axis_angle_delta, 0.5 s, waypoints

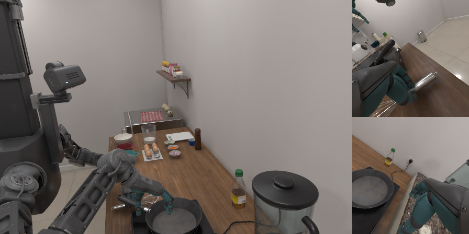R 438 -277 292, -1 0 -100, 100 -1 -1, 80, tips 15 -1 125, 21 93 126, 4 94 126, -13 95 122. L 346 145 33, 0 -7 -100, 4 100 -7, 15, tips 15 -32 124, 21 -62 125, 4 -62 125, -12 -61 122. Base. Camera 383 -983 827, 20 93 -30, 97 -22 -5

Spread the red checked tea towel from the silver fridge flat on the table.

right position: 0.0 0.0 0.0; thumb: 0.0 0.1 0.0; index: 0.0 0.0 0.0; middle: 0.0 0.0 0.0; ring: 0.0 0.0 0.0
left position: 0.0 -1.3 -1.1; rotation: -0.01 -0.01 -1.00 3.4; gripper: 0.0; thumb: -0.1 -2.0 -0.7; index: 0.0 1.1 -0.3; middle: 0.0 0.6 -0.2; ring: 0.0 0.3 -0.1
base: 0.0 0.0 0.0
